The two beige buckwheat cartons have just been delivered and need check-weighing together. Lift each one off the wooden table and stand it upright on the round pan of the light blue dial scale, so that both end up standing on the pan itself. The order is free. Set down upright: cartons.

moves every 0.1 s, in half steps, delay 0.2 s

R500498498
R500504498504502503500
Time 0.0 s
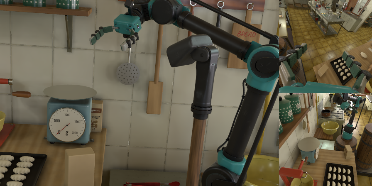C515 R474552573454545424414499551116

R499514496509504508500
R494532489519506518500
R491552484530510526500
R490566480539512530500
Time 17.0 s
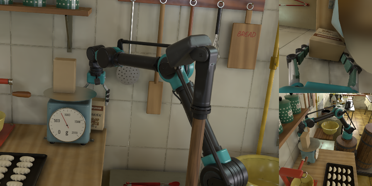C515 R455647717501599514400500509095

R554434473500522500500
R551424467500504500500
R544416461500486500500
R533412453500476500500
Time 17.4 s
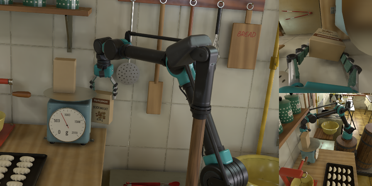C515 R466635712503599513403500522095

R526408450500474500500
R520404445500476500500
R519402442500478500500
R518402438500484500500
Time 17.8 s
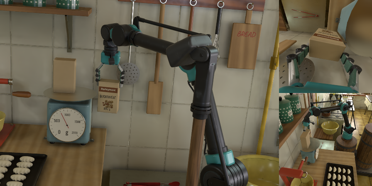C515 R471618703501599514400500506095

R514406435500492500500
R503412431500496500500
R491422429
R474438430500498500500
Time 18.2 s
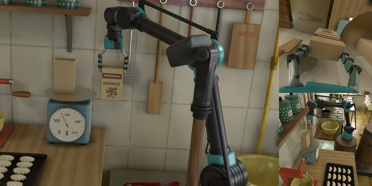C515 R474599690500599514400500496095

R458456433
R442476438
R439490446
R450496460
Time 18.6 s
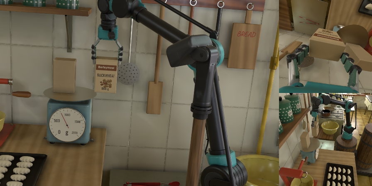C515 R464588673500599514400500495095

R470496476
R488496490
hold
hold
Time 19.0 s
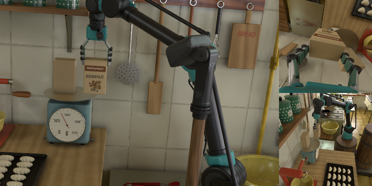C515 R456588668500599514400500495095

hold
R486492497
R466492498
R438494497
R415496496
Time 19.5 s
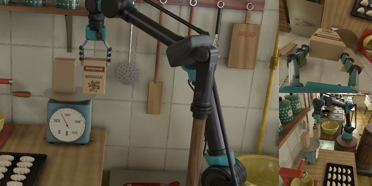C515 R455589668499599514400500495095

R403504496
R409512495
R442520495
R476526498
